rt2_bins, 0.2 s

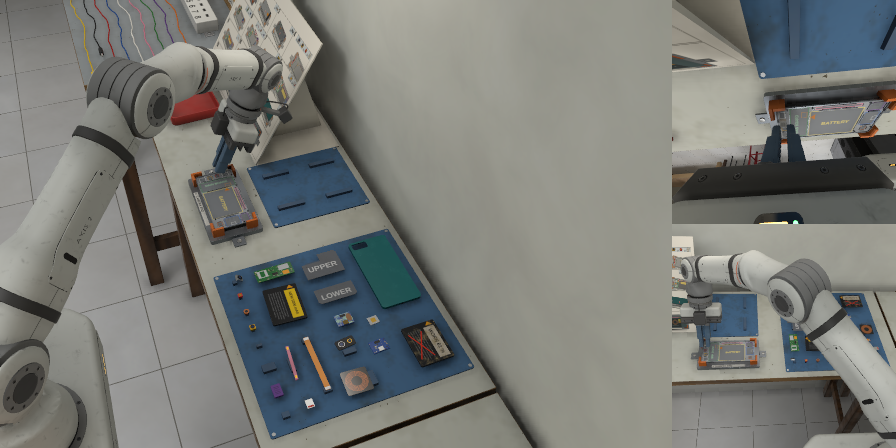R 457 484 47, -43 -2 -90, 3 -100 1, 8. Camera 291 -598 965, 26 66 -71, 94 -35 2

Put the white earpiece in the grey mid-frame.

0 128 129 127 128 128 128 238
